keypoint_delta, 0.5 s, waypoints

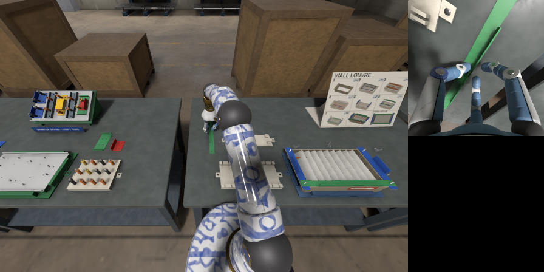R 31 653 632, -1 100 0, -100 -1 0, 24, tips 0 -20 147, 17 10 146, -17 10 146. Base. Head 0 49. Camera 1545, 0 75 66, 100 0 0

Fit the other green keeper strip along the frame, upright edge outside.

R498525505504500501495500501t500500500i500500500m499501499 B500500500
